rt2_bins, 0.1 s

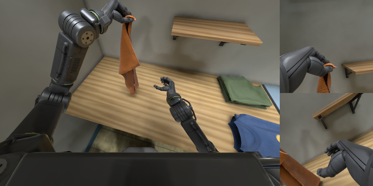R 465 -104 253, 65 69 -31, 74 -67 5, 50, tips 12 8 104, 18 71 105, 3 70 105, -10 71 102, -23 73 92. L 573 40 510, 46 -74 -49, -74 -1 -67, 0, tips 16 -33 104, 19 -43 106, 2 -40 107, -11 -39 102, -23 -40 92. Base. Head 0 55. Camera 125 0 642, 57 0 -82, 0 -100 0

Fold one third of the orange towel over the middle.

0 128 128 129 128 128 128 97 128 128 128 128 128 128 128 128 128 128 128 128 128 128 128 128 128 128 128 128 128 255 128 128 128 128 128 128 128 128 128 128 128 128 128 128 128 128 128 128 128 128
